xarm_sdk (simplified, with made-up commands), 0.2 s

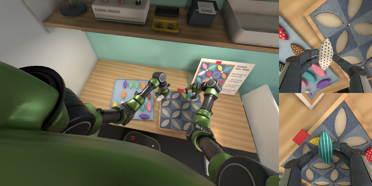R 622 -251 81, 0 1 -100, -45 -89 -1, 32, tips 0 -25 144, 12 25 146, -12 25 146. L 508 -19 83, 0 1 -100, -44 -90 0, 33, tips 0 25 145, 12 -24 146, -12 -24 147. Base. Camera 95 22 882, 43 16 -89, 35 -94 0
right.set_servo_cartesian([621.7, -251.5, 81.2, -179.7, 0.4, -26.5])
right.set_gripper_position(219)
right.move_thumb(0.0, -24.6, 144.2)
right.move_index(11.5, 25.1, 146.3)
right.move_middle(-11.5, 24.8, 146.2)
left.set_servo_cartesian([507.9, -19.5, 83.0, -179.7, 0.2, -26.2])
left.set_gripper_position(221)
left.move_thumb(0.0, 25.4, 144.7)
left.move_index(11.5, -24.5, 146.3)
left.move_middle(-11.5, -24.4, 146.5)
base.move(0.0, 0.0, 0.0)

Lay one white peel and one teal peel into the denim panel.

right.set_servo_cartesian([641.1, -318.2, 81.0, -180.0, 0.1, -32.0])
right.set_gripper_position(118)
right.move_thumb(0.0, -11.2, 140.3)
right.move_index(11.5, 12.1, 142.6)
right.move_middle(-11.5, 11.9, 142.4)
left.set_servo_cartesian([503.7, -74.6, 83.1, -180.0, -0.1, -32.2])
left.set_gripper_position(119)
left.move_thumb(0.0, 14.1, 141.5)
left.move_index(11.5, -13.7, 143.4)
left.move_middle(-11.5, -13.6, 143.6)
base.move(0.0, 0.1, 0.0)
